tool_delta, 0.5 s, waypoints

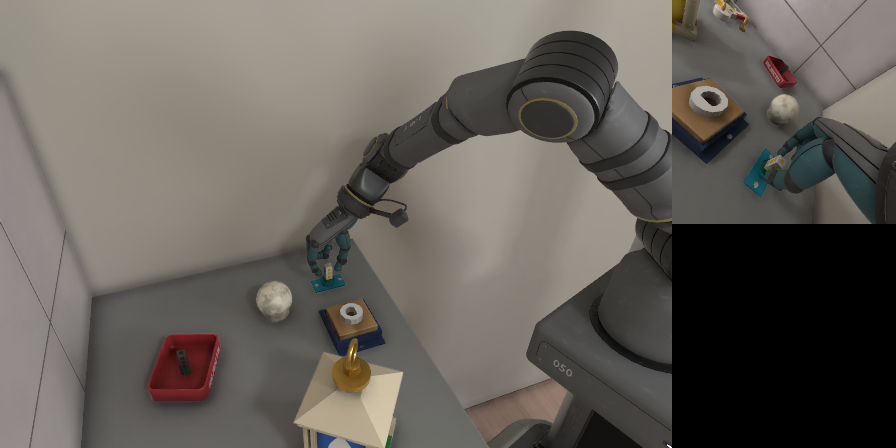R -17 542 636, 0 100 0, -95 0 -33, 12, tips 13 22 104, 13 57 105, 5 36 62. Base. Camera 580, 0 58 82, 100 1 0

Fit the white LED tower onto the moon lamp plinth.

R500500501500500500492t500506500i500494500m500500500 B500500500
